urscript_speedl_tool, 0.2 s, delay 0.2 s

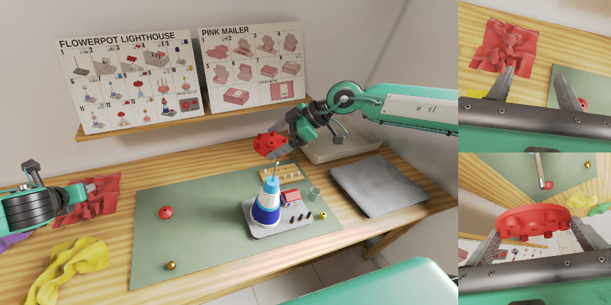R 125 380 439, -66 75 11, -17 0 -99, 105. L -457 506 360, -25 67 70, 94 0 34, 61. Base. Head -15 44. Camera 1553, 0 69 72, 100 0 0

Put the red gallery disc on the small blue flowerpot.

speedl(in_tool([0.066, 0.018, 0.036, 0.00, 0.00, 0.00]), a=5) # right
rq_move(35) # right
speedl(in_tool([0.000, 0.000, 0.000, 0.00, 0.00, 0.00]), a=5) # left
rq_move(114) # left
set_base([0.000, 0.000, 0.00])
set_head([0.00, 0.00])
